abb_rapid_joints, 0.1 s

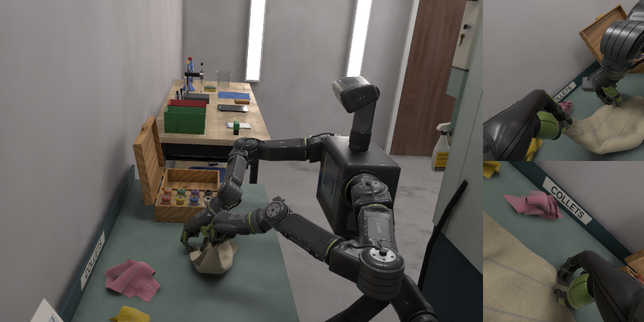R joints 84 11 -97 91 -132 78 -93, 519 40 15, -2 -1 -100, 100 1 -2, 22, tips 14 28 124, 23 65 125, 6 64 125, -10 41 66, -22 39 59. L joints 74 78 -77 135 -138 42 -123, 457 209 146, 36 -22 -91, -86 30 -41, 0, tips 15 -43 124, 23 -46 124, 7 -49 126, -10 -43 56, -22 -42 51. Torso joints 396. Base. Camera 484 1286 792, -7 -93 -35, -100 5 7
T_ROB_R: MoveAbsJ [83.9,10.6,-97.4,90.8,-132.2,78.1,-92.9], vmax, fine, tool0;
T_ROB_R: g_MoveTo 22.0;
T_ROB_R: Set_thumb [14.5,27.5,124.4];
T_ROB_R: Set_index [23.5,65.4,125.3];
T_ROB_R: Set_middle [6.1,63.7,125.1];
T_ROB_R: Set_ring [-9.9,40.5,66.3];
T_ROB_R: Set_little [-21.5,39.2,59.4];
T_ROB_L: MoveAbsJ [74.4,78.5,-76.8,134.6,-137.5,42.1,-122.8], vmax, fine, tool0;
T_ROB_L: g_MoveTo 0.0;
T_ROB_L: Set_thumb [14.6,-43.5,123.8];
T_ROB_L: Set_index [23.1,-45.5,124.1];
T_ROB_L: Set_middle [6.6,-48.7,125.9];
T_ROB_L: Set_ring [-10.0,-43.1,55.7];
T_ROB_L: Set_little [-22.0,-42.2,50.7];
Set_torso [396.1];
Set_base [0.0,0.0,0.0];

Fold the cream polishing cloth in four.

T_ROB_R: MoveAbsJ [83.6,10.7,-97.7,91.2,-132.7,78.2,-92.3], vmax, fine, tool0;
T_ROB_R: g_MoveTo 14.7;
T_ROB_R: Set_thumb [15.4,32.0,124.4];
T_ROB_R: Set_index [23.5,60.9,125.2];
T_ROB_R: Set_middle [6.1,59.3,125.1];
T_ROB_R: Set_ring [-9.9,40.6,66.6];
T_ROB_R: Set_little [-21.1,39.3,59.0];
T_ROB_L: MoveAbsJ [74.5,78.5,-76.8,134.5,-137.5,42.1,-122.9], vmax, fine, tool0;
T_ROB_L: Set_thumb [19.5,-74.1,107.9];
T_ROB_L: Set_index [18.3,-32.3,117.6];
T_ROB_L: Set_middle [4.3,-31.6,115.1];
T_ROB_L: Set_ring [-10.2,-43.4,55.6];
T_ROB_L: Set_little [-21.7,-42.1,50.6];
